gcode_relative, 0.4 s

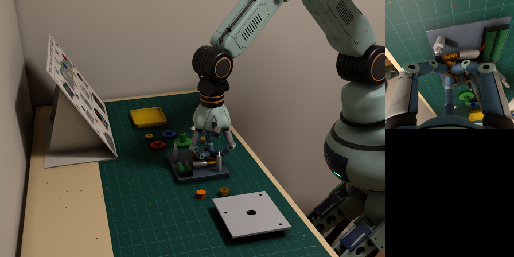R 472 154 28, 2 -6 -100, 79 -61 5, 10, tips 0 -13 131, 11 6 132, -11 6 132. Base. Camera 779 1306 621, -20 -90 -40, -97 23 -3

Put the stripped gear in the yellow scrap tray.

G91 G1 X0.4 Y-0.5 Z46.0 A2.5 B1.2 C0.0 S0.0
